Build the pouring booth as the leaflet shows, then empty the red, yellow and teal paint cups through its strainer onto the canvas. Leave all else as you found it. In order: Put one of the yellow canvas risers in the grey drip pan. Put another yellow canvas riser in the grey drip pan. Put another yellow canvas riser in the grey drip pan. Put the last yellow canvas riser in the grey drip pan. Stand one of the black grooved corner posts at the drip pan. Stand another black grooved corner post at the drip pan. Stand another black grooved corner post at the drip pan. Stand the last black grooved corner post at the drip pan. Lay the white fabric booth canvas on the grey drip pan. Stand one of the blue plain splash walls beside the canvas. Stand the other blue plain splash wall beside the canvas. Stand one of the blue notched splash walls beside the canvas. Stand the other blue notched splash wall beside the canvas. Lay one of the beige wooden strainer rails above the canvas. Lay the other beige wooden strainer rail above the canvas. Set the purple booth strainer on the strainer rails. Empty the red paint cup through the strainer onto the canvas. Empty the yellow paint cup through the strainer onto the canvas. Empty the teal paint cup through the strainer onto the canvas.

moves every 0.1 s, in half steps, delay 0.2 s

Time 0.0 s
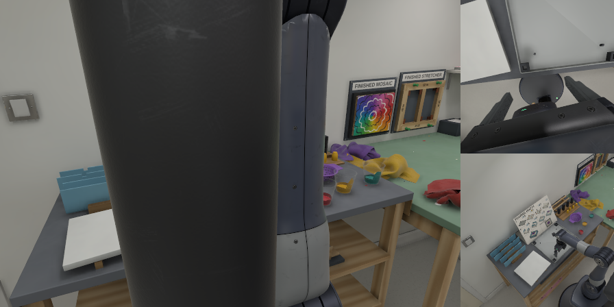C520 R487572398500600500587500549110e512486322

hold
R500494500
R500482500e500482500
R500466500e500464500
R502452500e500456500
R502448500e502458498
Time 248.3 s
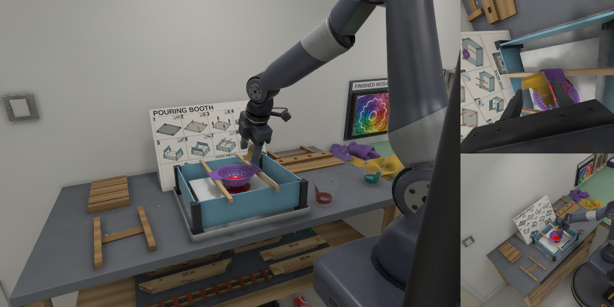C520 R512573451488591539543540419057e566470378

R495488495522500469500
R493486495522500469500
R492486493522500469500
R494486493522500469500
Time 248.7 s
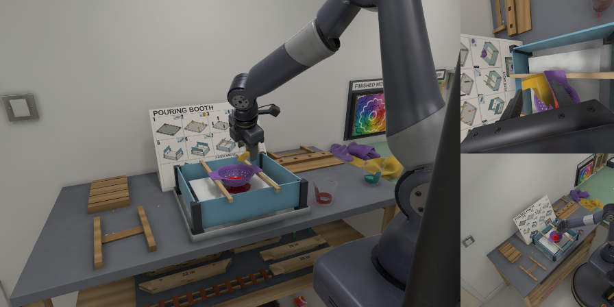C520 R510571450508584553552542426057e561471377

R492488493521500471500
R492490493517500476500
R492490493517500476500
R492490491519500474500
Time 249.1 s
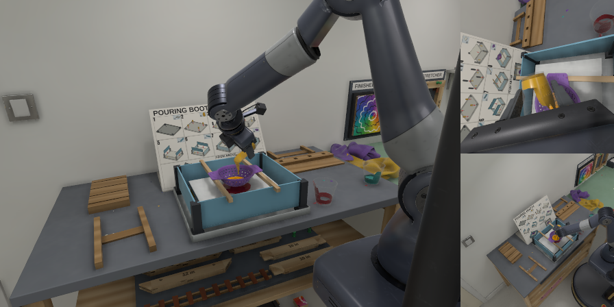C520 R508568449526571565562540432057e552474376

R490492492519500474500
R492492493516500478500
R497494495509502486500
hold
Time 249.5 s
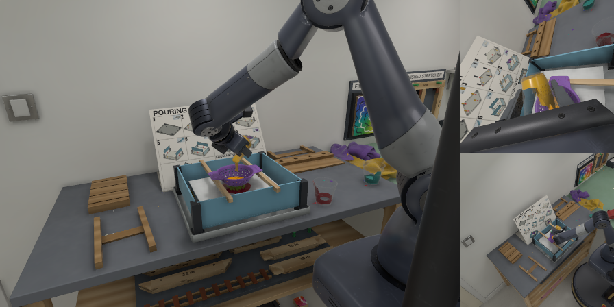C520 R506566447538555574569536438057e543478376

R502500500502500498500
hold
hold
hold
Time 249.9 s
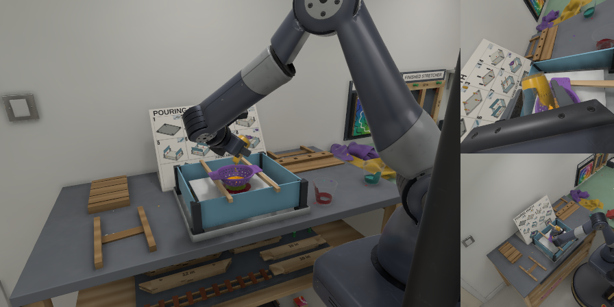C520 R505566447541551576571535438057e540480376

hold
hold
hold
hold
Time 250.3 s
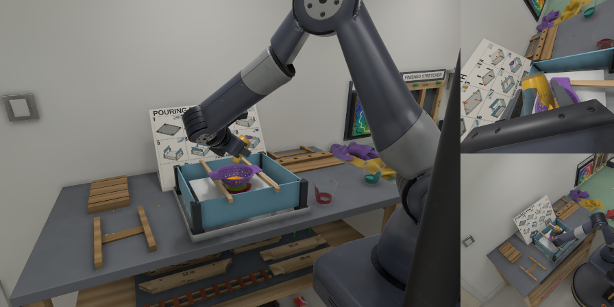C520 R505566447541551576571535438057e540480376

hold
hold
hold
hold
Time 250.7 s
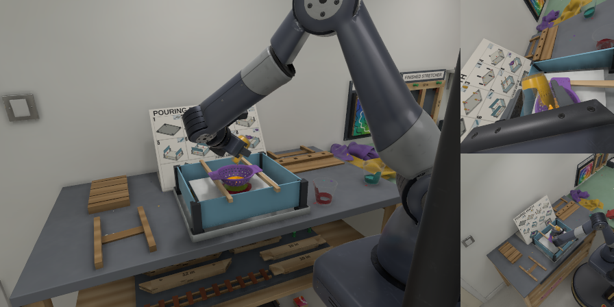C520 R505566447541551576571535438057e540480376

hold
hold
hold
hold
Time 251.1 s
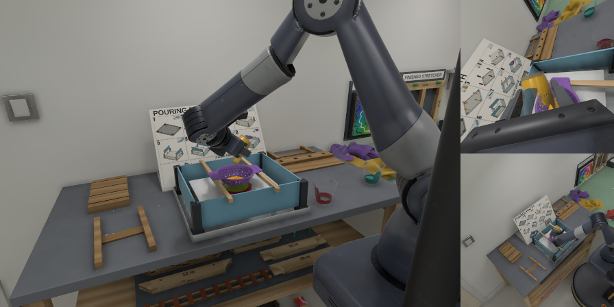C520 R505566447541551576571535438057e540480376

hold
hold
hold
hold
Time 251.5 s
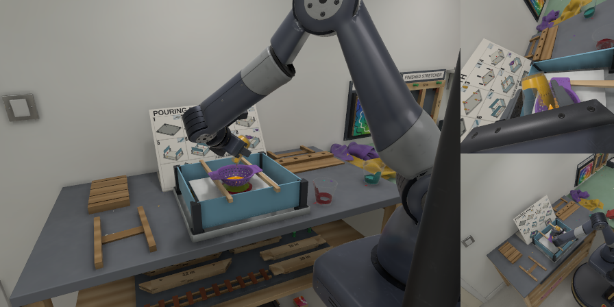C520 R505566447541551576571535438057e540480376

hold
hold
hold
hold
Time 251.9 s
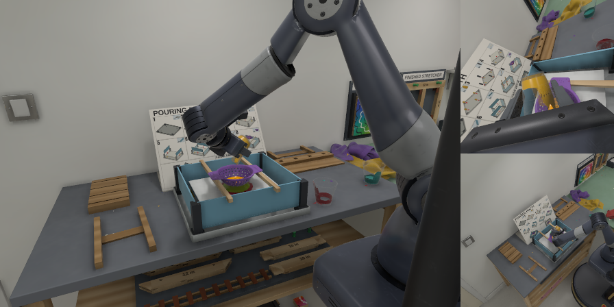C520 R505566447541551576571535438057e540480376

hold
hold
hold
hold
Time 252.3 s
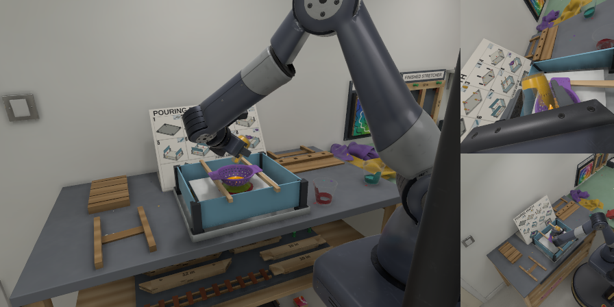C520 R505566447541551576571535438057e540480376

hold
hold
hold
hold
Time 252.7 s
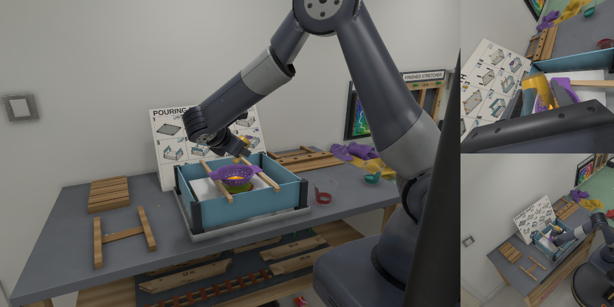C520 R505566447541551576571535438057e540480376

hold
hold
hold
hold
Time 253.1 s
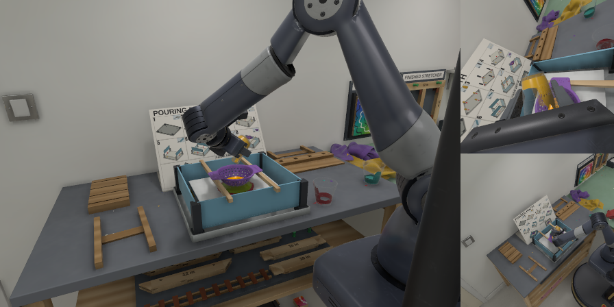C520 R505566447541551576571535438057e540480376

hold
hold
hold
hold
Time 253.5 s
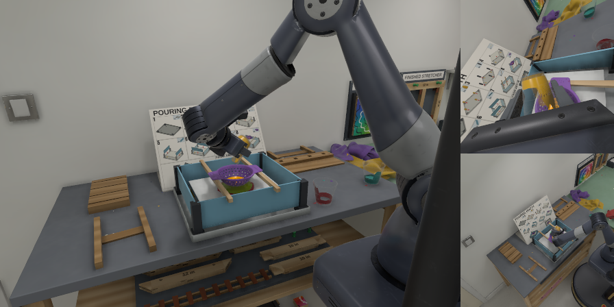C520 R505566447541551576571535438057e540480376

hold
hold
hold
hold
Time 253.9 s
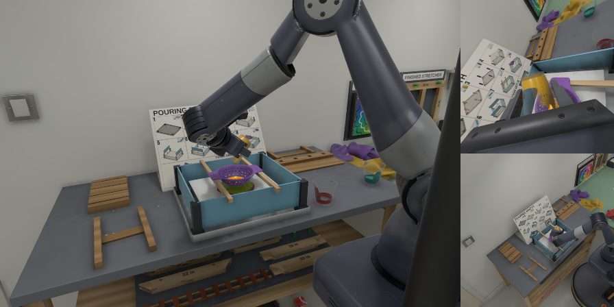C520 R505566447541551576571535438057e540480376

R507500503492500512500
R511504506486500521500
R516506507481500528500
R514508507479500529500
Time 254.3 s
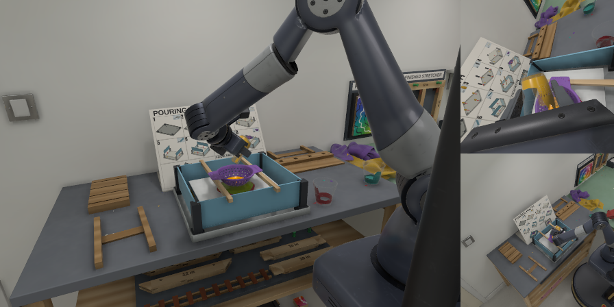C520 R506566447538556574569536437057e541479376

R514508507479500529500
R514508507481500526500
R514510507481500528500
R512510508480500531500
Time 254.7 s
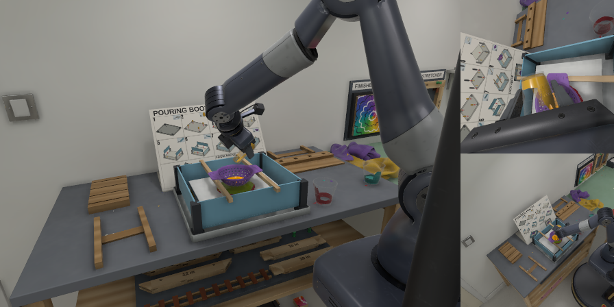C520 R508569449524573564560540431057e551475376

R511512506478500531500
R509512504476500532500
R509512504478500531500
R509508504480500531500
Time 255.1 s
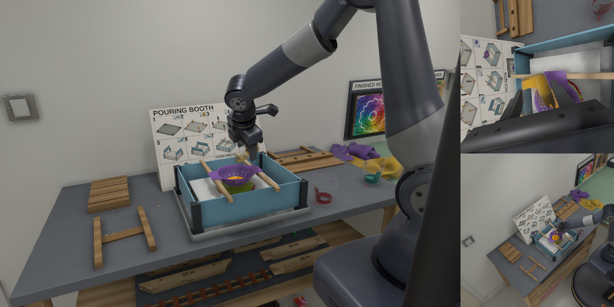C520 R511571450506586551551542425057e559471377

R507498503481500528500
R511486502483500526500
R529480502487504525500
R547478502491510526500
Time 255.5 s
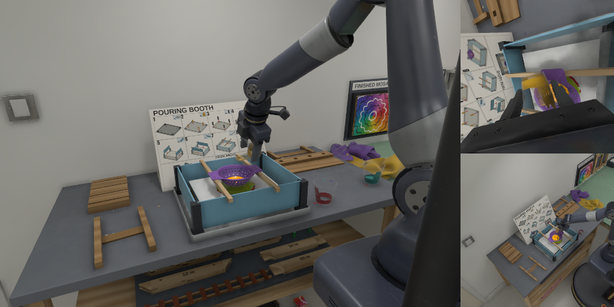C520 R512572451487591538541540418057e566470378

R564486501490512529500
R572494501488514531500
R574498503489516533500
R574498503490516533500
